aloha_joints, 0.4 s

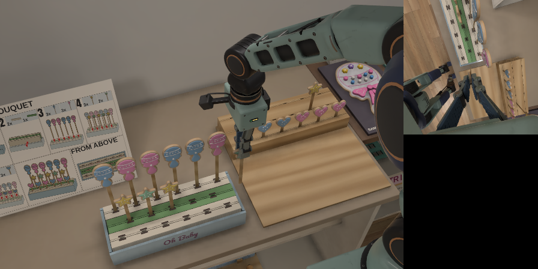R joints -25 13 1 115 -1 50 -64, 404 177 259, 2 -1 -100, 100 1 2, 8. Torso joints 435. Base. Camera -210 452 1095, 62 -18 -76, -32 -95 -3
[-0.440, 0.235, 0.013, 2.015, -0.021, 0.880, -1.111, 0.06, 0.435, 0.000, 0.000, 0.000]

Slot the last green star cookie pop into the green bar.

[-0.607, 0.382, 0.029, 1.835, -0.024, 0.921, -0.929, 0.05, 0.434, 0.000, 0.000, 0.000]
